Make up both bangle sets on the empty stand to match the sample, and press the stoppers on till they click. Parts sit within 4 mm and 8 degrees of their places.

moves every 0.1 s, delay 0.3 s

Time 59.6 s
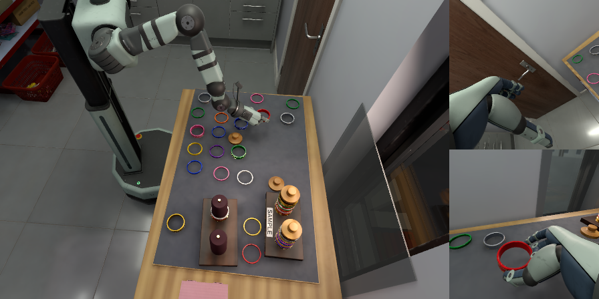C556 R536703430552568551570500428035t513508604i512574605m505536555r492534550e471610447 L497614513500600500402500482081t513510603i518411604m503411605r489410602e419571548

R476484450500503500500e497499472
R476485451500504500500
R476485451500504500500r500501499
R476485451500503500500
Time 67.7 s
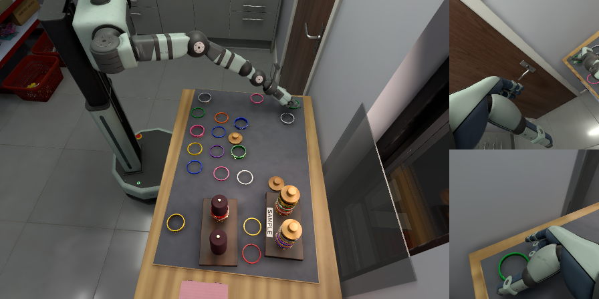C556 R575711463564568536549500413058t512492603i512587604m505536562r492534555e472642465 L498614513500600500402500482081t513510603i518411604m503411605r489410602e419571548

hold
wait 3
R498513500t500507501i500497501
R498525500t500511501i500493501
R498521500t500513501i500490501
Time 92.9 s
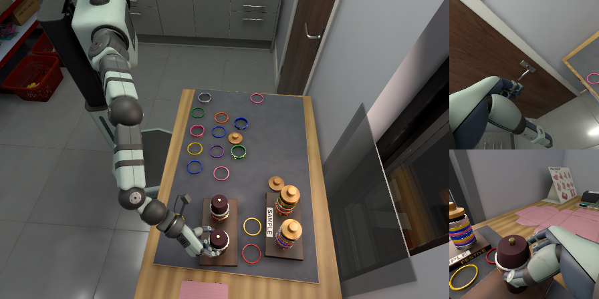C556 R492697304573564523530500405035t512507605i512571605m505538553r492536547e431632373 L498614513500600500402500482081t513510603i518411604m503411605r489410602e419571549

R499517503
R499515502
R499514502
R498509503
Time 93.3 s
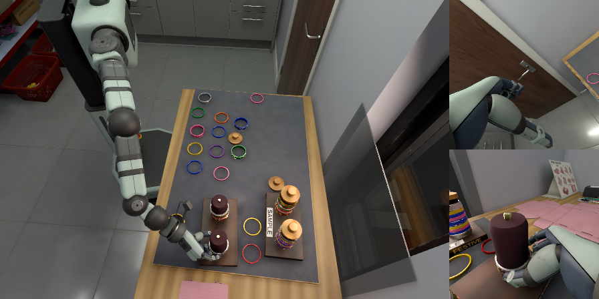C556 R492706304573565523530500405035t512507605i512570605m505538553r492536547e427642371 L497614513500600500402500482081t513510603i518411604m503411605r489410602e419571549

hold
hold
hold
hold
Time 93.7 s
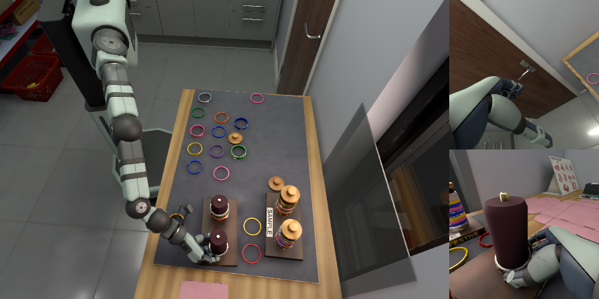C556 R492712304573565523530499405035t512506605i512570605m505538553r492536547e427650372 L498614513500600500402500482081t513510603i518411604m503411605r489410602e419571549

Rt500511499i502489499
R499499502t500505500i501495500
R499500502t500499500i499500500
Ri499500500
R499500503t499499500i499500500
R499500502t499499500i500501500
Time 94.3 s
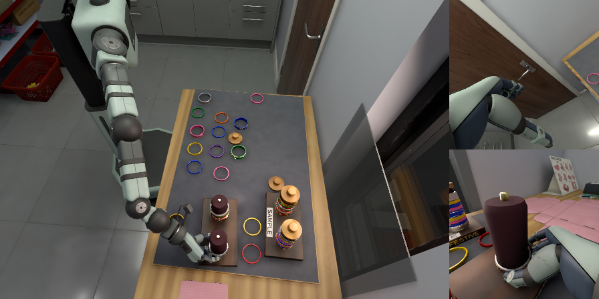C556 R491712304573564523530500405035t512506604i513571605m505538553r492536547e427650372 L497614513500600500402500482081t513510603i518411604m503411605r489410602e419571549

R498499502t499498500i500501500
R498492502t498494500i500506500m500500501r500500501
R499485501t498489500i500511500m500499505r500499504
R499480502t500488499i501512499e502479497
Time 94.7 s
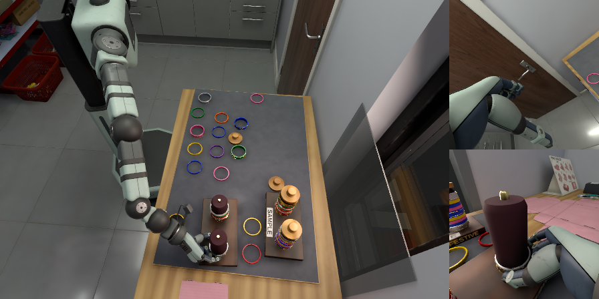C556 R491712304573564523530500405037t513506604i512572605m505538553r492536547e427650372 L497614513500600500402500482081t513510603i518411604m503411605r489410602e419571549

R498479503t501490499i501510499m500500505r500499504e505478499
R498477503t501495499i501505499m500500505r500499504e506479499
R497475502t500499500r500499504
R496475501m500500503r500499503
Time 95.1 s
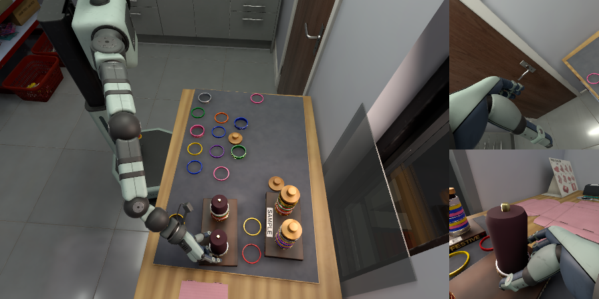C556 R491708303573565523530500405052t512495605i512583605m505537556r492535550e427644371 L498614513500600500402500482081t513510603i518411604m503411605r489410602e419571549

R497475501r500500502
R497468503m500500501r500500501
R497455505
R498448512500499500500
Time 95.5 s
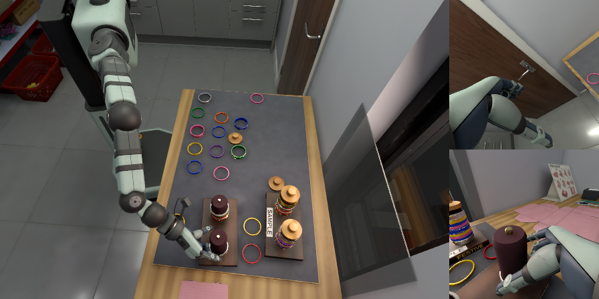C556 R491699304573564523530500405059t513491604i513587604m505537561r492534554e430635372 L498614513500600500402500482081t513510603i518411604m503411605r489410602e419571549

R501450524500498500500
R505461537500498500500
R509475548500497500500
R511488554500497501500
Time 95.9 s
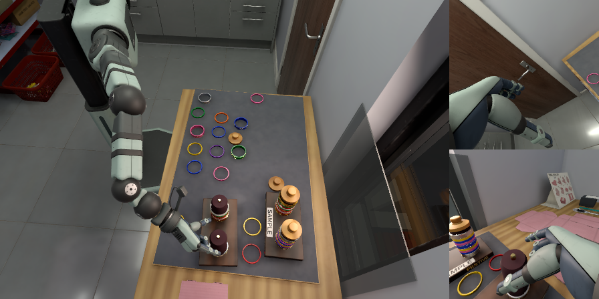C556 R491682306573564523530500405058t512492604i513588604m505537562r492534555e436622376 L498614513500600500402500482081t513510603i518411604m503411605r489410602e419571549

R512496556500497501500e528480536
R511500557500496501500e526485536
R511502558500496500500
R508504558500496500500
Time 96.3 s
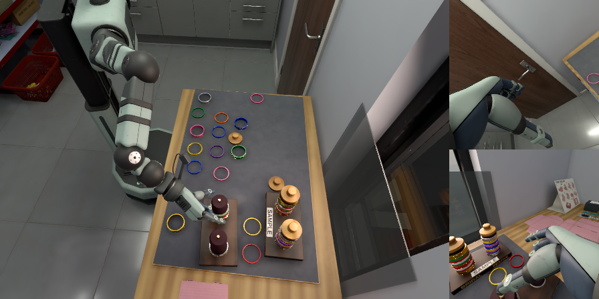C556 R494670324572565525533500406058t512492604i513588604m505537562r492534555e447606390 L498614513500600500402500482081t513510603i518411604m503411605r489410602e419571549

R503509557500495501500
R494517553500493501500
R486525548500492501500e495498495
R478532538500491501500e479498472
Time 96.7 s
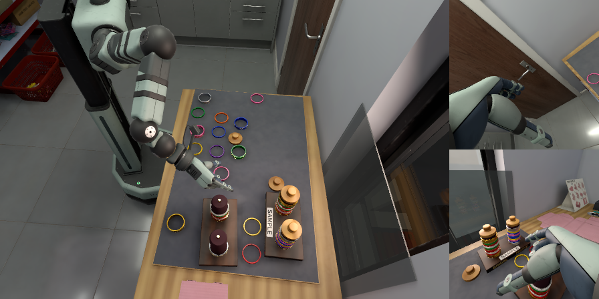C556 R499671348571565528538499407058t512492604i513588604m505537562r492534555e456599405 L498614513500600500402500482081t513510603i518411604m503411605r489410602e419571549

R471536530500491501500e466504453
R465539522500490501500e459515444
R462541516499490501500e454526444
R462543514499490501500e458535452
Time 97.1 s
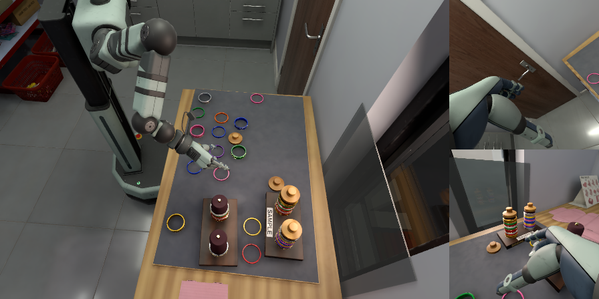C556 R494681369566566535547499412058t512492604i513588604m505537562r492534555e454598404 L498614513500600500402500482081t513510603i518411604m503411605r489410602e419571548

R463541513499490502500e467540464
R467536510499492502500e473536474
R475527508500494501500e477528482
R484516505500496500500
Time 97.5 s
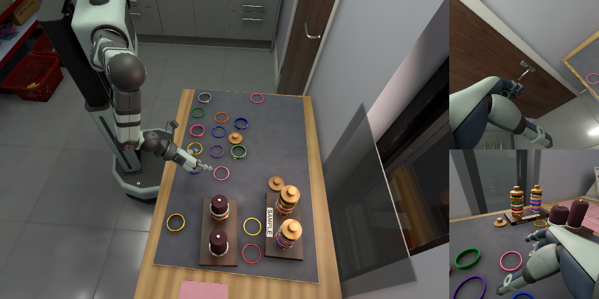C556 R479699376560567543559500419058t512492604i513588604m505537562r492534555e436608381 L497614513500600500402500482081t513510603i518411604m503411605r489410602e419571548

R492507502
R497501501
hold
hold
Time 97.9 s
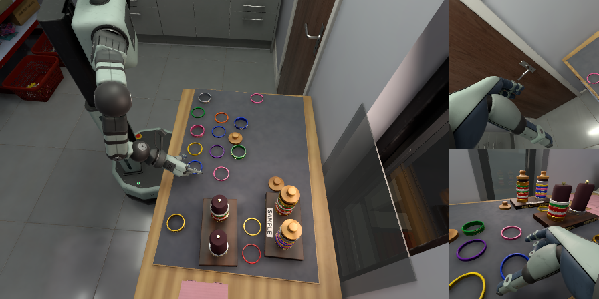C556 R468711379555568548566500425058t512492604i513588604m505537562r492534555e427620373 L497614513500600500402500482081t513510603i518411604m503411605r489410602e419571549

hold
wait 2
R500503500t500503501i500495502
R501508499t500507502i500490503m500500499
R500510500t500502501i500496501m500500501
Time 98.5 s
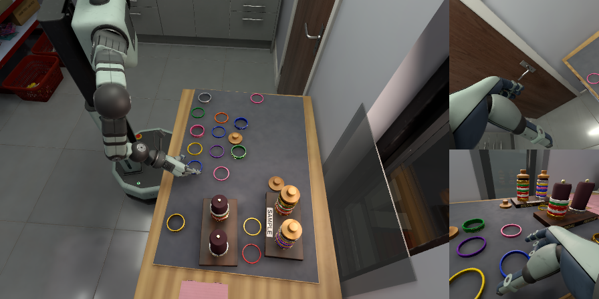C556 R468711379555568549566500425058t512492604i513588604m505537562r492534555e427620372 L497614513500600500402500482081t513510603i518411604m503411605r489410602e419571549

R499510500t500502500i500498500m500500501
Rt500504501i500497501m500500499r500500499
R499501501t500509502i500493501m500500497r500500497
Rt500510502i500493501
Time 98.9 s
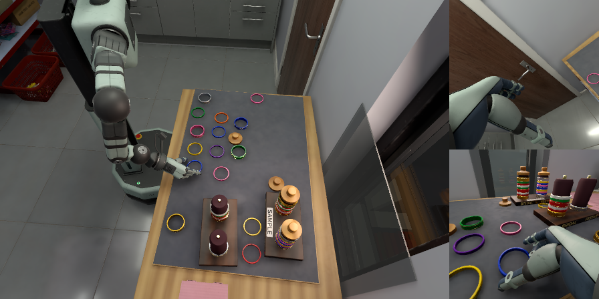C556 R468715379555568549566500425050t513496605i513580607m505537562r492534555e425623371 L498614513500600500402500482081t513510603i518411604m503411605r489410602e419571548

Rm500500497
R498500501t500492498i500510498m500500502r500500503
R498503500t500491498i500509498
R499505500t500497499i500503499m500500502r500500501
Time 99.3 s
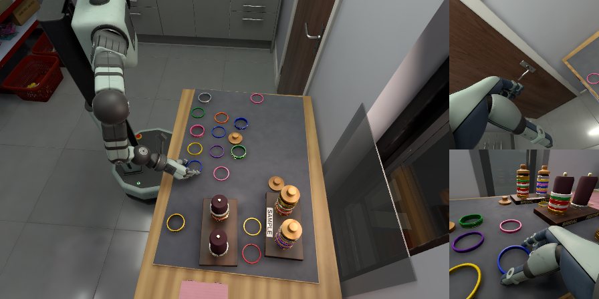C556 R468716379555568549566500425038t513504607i513573608m505537560r492534553e425624371 L497614513500600500402500482081t513510603i518411604m503411605r489410602e419571549

R499503501t500507501i500493501m500500497r500500498
Rt499510501i500490501m500500497
Rt499510501r500500498
Rm500500497r500500498
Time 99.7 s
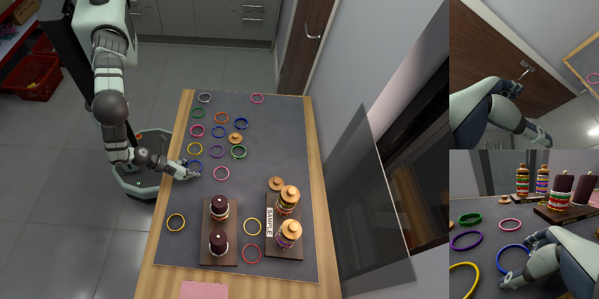C556 R468717379555568549566500425048t514497605i513579606m505537561r492534555e424625371 L497614513500600500402500482081t513510603i518411604m503411605r489410602e419571549

Ri500494500r500500498
R499502501t498506500r500500498
Rm500500498r500500498
R499500501i499495500m500500498r500500498
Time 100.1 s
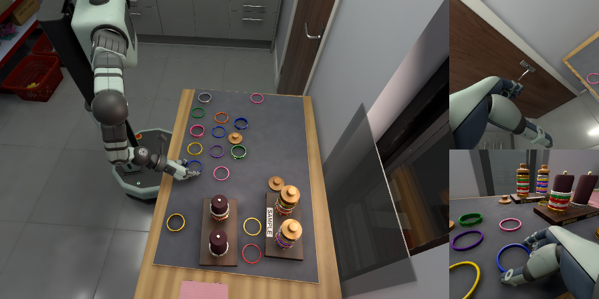C556 R468717379555568548566500425040t515503606i513575607m505537557r492534552e424625371 L497614513500600500402500482081t513510603i518411604m503411605r489410602e419571548

R499489500500501501500t497506500i499494500m500500498r500500498
R500476496500502501500m500500498r500501498
R504465485500504500500t500505500i500495500m500501498
R507459473500506499500
R510459464500507499500t502506500r500501499
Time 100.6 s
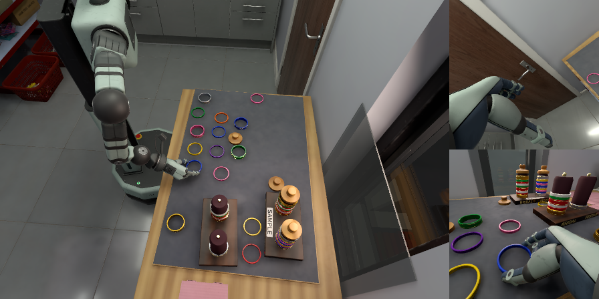C556 R468714378555568548566501424037t513505606i513573607m505537554r492534549e425624371 L498614513500600500402500482081t513510603i518411604m503411605r489410602e419571548

R512461460500507500500i500495500
R512463458500507500500
R512464457499507500500t500505500i501494500e503478513
R513467455499508499500t500506500
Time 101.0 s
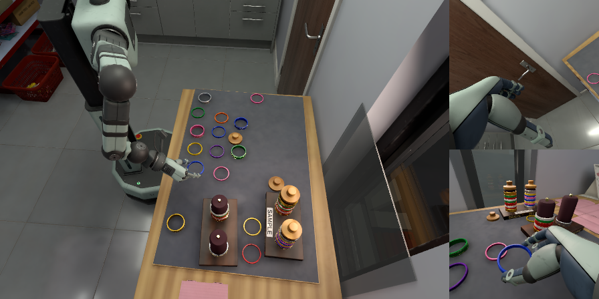C556 R472698366559568543559500419037t514506606i513573607m505538553r492535547e432610378 L497614513500600500402500482081t513510603i518411604m503411605r489410602e419571549

R513470453500508499500
R513477451500508500500i500494500
R515482449500508500500
R516489448500508500500
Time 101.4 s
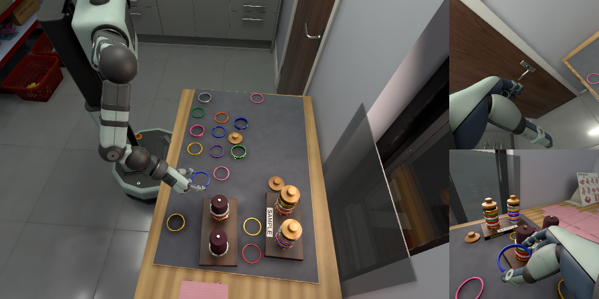C556 R478686349562568537552500414037t515506606i513572606m505538553r492536547e434600384 L498614513500600500402500482081t513510603i518411604m503411605r489410602e419571549

R515494447500508499500
R515497447500508499500
R514500450500508500500
R510505463499507500500
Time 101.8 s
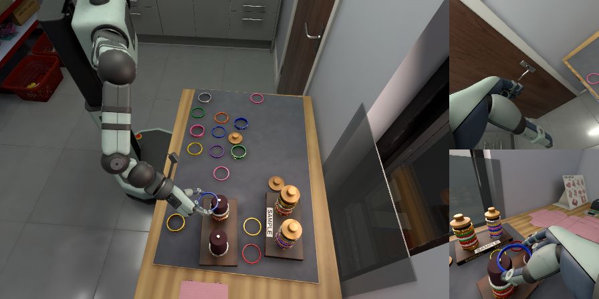C556 R486678325566569530541501409037t515506606i513572606m505538553r492536547e433602382 L498614513500600500402500482081t513510603i518411604m503411605r489410602e419571549

R505510478499505500500
R501508491
hold
R499499502500501499500
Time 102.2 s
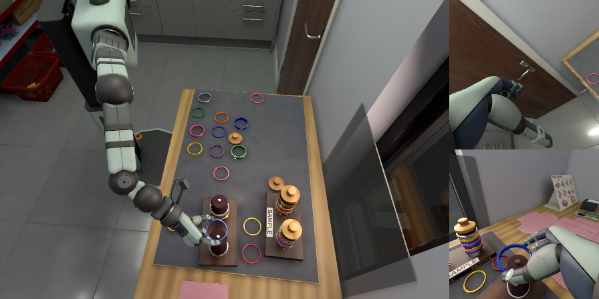C556 R492679306569568523532500405037t515506606i513572606m505538553r492536547e429614375 L497614513500600500402500482081t513510603i518411604m503411605r489410602e419571549

hold
hold
R498506501500500498500
R498513500501500496500
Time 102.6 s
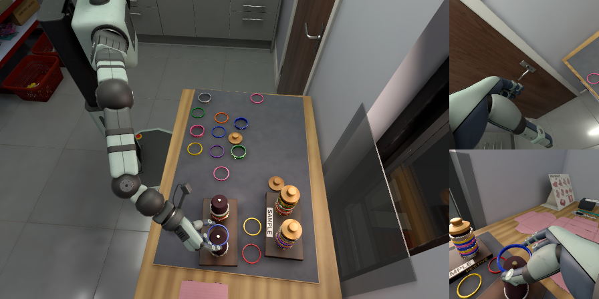C556 R492681304570568522530500405037t515506606i513572606m505538553r492536547e429618374 L498614513500600500402500482081t513510603i518411604m503411605r489410602e419571549

R498517500501500496500
R499519501
R499524502500500499500
R499528502
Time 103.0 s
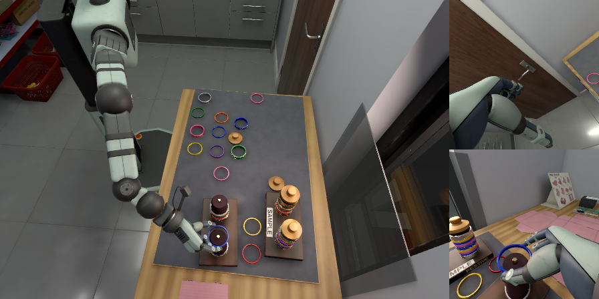C556 R492685304572565523530500405037t515506606i513572606m505538553r492536547e428621373 L498614513500600500402500482081t513510603i518411604m503411605r489410602e419571549

R499533501
R498534501
R497530501
R498523501t500507500
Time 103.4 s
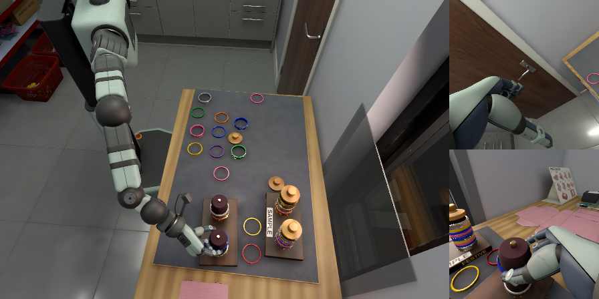C556 R493696304573564523530500405037t515505606i513572606m505538553r492536547e425629370 L498614513500600500402500482081t513510603i518411604m503411605r489410602e419571549

R499512502
Rt499508500
hold
hold
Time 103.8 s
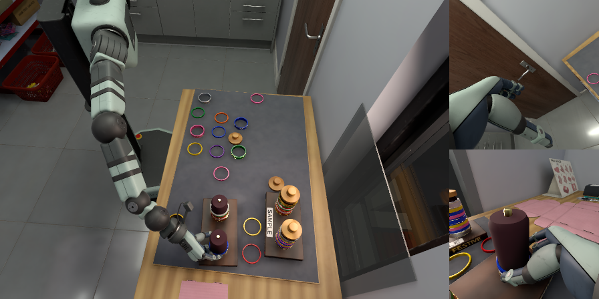C556 R492707304573564523530500405037t515505606i513571606m505538553r492536547e418643369 L497614513500600500402500482081t513510603i518411604m503411605r489410602e419571549

R499499501t500506500i500495500
R499500501t500502500i500498500
Rt500499500i500501500
R498501502
R498500502i500501500
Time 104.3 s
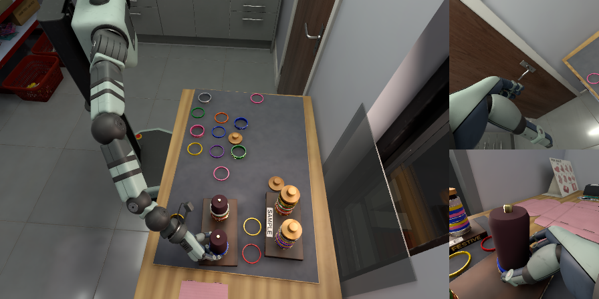C556 R492709304573564523530500405037t515505606i513572606m505538553r492536547e417644369 L497614513500600500402500482081t513510603i518411604m503411605r489410602e419571549

R497496501t500499500i500501500
R497485501t500497500i500503500
R497474501t499492500i500509500m500499503r500499502
R498463503t499491499i500511499m500500505r500499504
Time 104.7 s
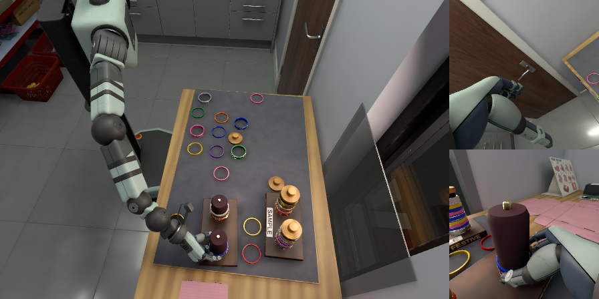C556 R492709304573564523530500405040t515503605i513573606m505538553r492536547e416645369 L498614513500600500402500482081t513510603i518411604m503411605r489410602e419571549

R497456504500499500500t499492499i500509499m500500505r500498505
R497448504t499496499i500505499m500500505r500499505
R494445504500499500500t499498499m500500504r500500504
R495453516500498500500i500502499m500499504r500500503
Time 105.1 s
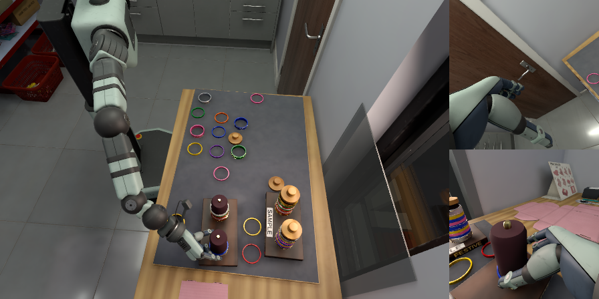C556 R492701303573565523530500405051t514496605i513582606m505537555r492535549e423636369 L497614513500600500402500482081t513510603i518411604m503411605r489410602e419571549

R497468534500498501500
R500483548500497501500t500499500
R502493556500496501500i500501500
R502500558500496501500
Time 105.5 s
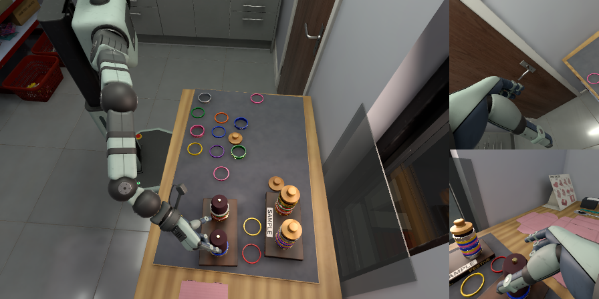C556 R491680307573564524532500405057t513492604i513586605m505537561r492534554e431618375 L498614513500600500402500482081t513510603i518411604m503411605r489410602e419571549

R502501558500496501500
R502503557500496502500
R502507557500496502500
R502516554500496501500
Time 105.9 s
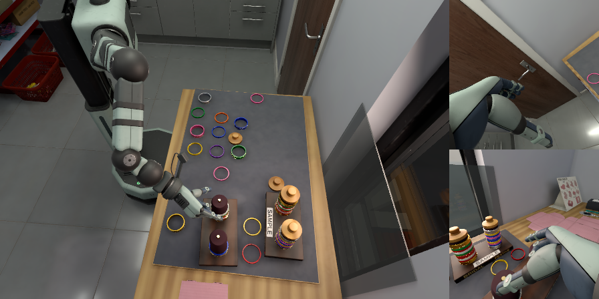C556 R492675328571565527536500407058t513491604i513588604m505536562r492534555e441602387 L498614513500600500402500482081t513510603i518411604m503411605r489410602e419571549

R502526549500495501500
R502536542500495501500
R502543535500496501500
R501547529500496501500
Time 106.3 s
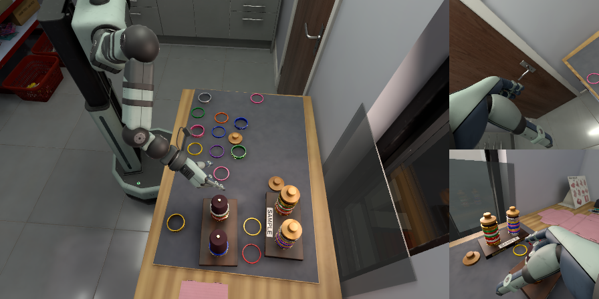C556 R493679352568567530541500409058t513491604i513587604m505536562r492534555e447596397 L497614513500600500402500482081t513510603i518411604m503411605r489410602e419571549

R500547526500496501500
R499541518
R499532509500498500500
R499520504
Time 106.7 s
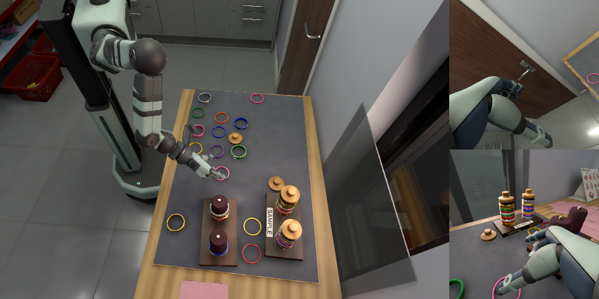C556 R494697367565568534546500411058t513491604i513587604m505536562r492534555e450605393 L498614513500600500402500482081t513510603i518411604m503411605r489410602e419571548

hold
R499500501
hold
Rt500502501
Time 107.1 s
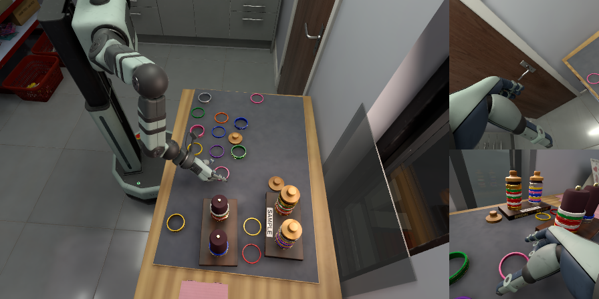C556 R494710372564568536549500413058t513491604i513587604m505536562r492534555e449617387 L498614513500600500402500482081t513510603i518411604m503411605r489410602e419571549

R499507500t500506501i500496501
R499519500t500509501i500493501
R498519500t500510500i500490500
R499509500i500490500
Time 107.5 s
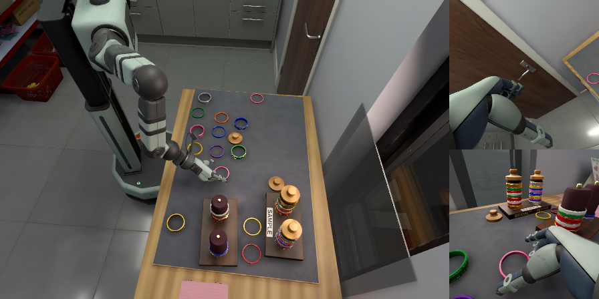C556 R494711372564568536549500413058t513492604i513587604m505536562r492534555e449617387 L497614513500600500402500482081t513510603i518411604m503411605r489410602e419571549

Rt499506499i499490500
Rt497508499i499493500
hold
Rt498505500i500494500
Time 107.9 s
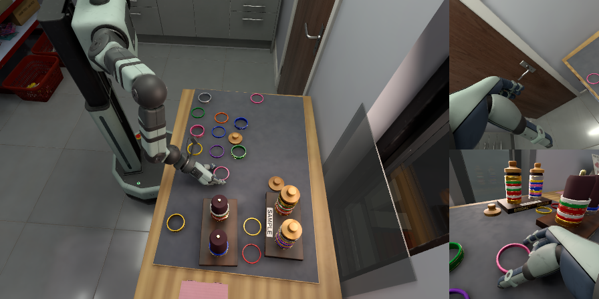C556 R494717372564568536549500413047t514498606i513579605m505536562r492534555e448622384 L497614513500600500402500482081t513510603i518411604m503411605r489410602e419571549

Rt498505500i500494500
Rt498505500
R498494501t498506500
R498483501
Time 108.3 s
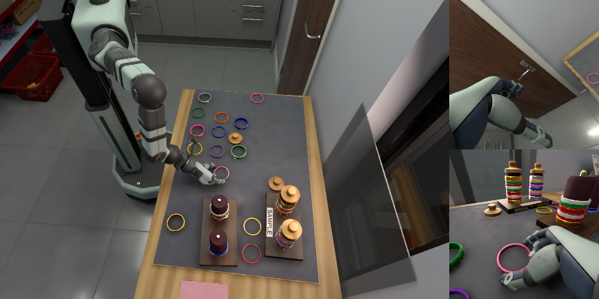C556 R494717372564568536549500413042t515502604i513575605m505536562r492534555e448622384 L497614513500600500402500482081t513510603i518411604m503411605r489410602e419571548

R499467498500502500500t499501500
R498455492499503500500t501505500i500493500m500500499r500500499
R497450482499504500500t501510500i500488500m500500497r500500498
R497452473500505500500t501513500i500487500
